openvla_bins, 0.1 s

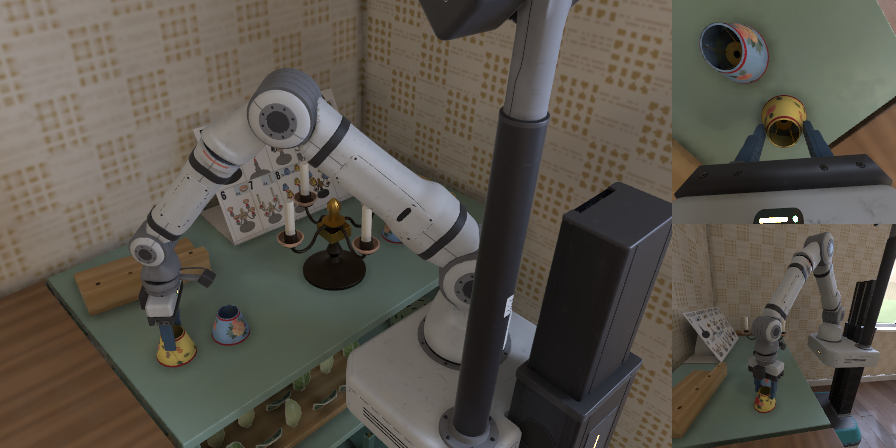R -323 217 1238, 0 83 56, 5 56 -83, 53. Base. Camera 928, -1 -83 -56

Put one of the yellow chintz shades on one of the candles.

128 124 125 128 128 128 117 128 128 128
